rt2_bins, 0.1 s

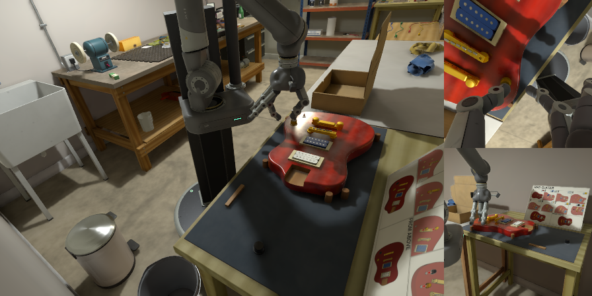R 276 243 952, 0 0 -100, -32 -95 0, 30, tips 0 -28 176, 30 124 157, 0 26 179, -30 121 160. Base. Camera 995 -121 1386, -81 13 -58, 24 96 -11

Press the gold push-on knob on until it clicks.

0 128 128 128 128 128 128 205 128 128 128 128 128 128 128 128 128 128 128 128 128 128 128
